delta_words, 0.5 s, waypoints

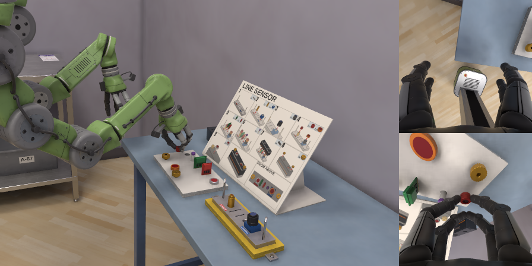R -30 536 1214, 29 88 38, -79 0 61, 15, tips 19 -15 146, 18 16 146, -18 7 146, -18 -4 146. L -261 492 1346, 21 98 -4, 57 -15 -81, 126, tips 18 74 147, 18 -74 147, -18 -74 147, -18 74 147. Base. Camera 598, 2 38 93, 100 -6 0

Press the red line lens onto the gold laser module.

R right 25 up 33 near 49 cw 2 close 15t500511496i500483494m500485493r500516491 L right 0 tipaway 0 B500500500
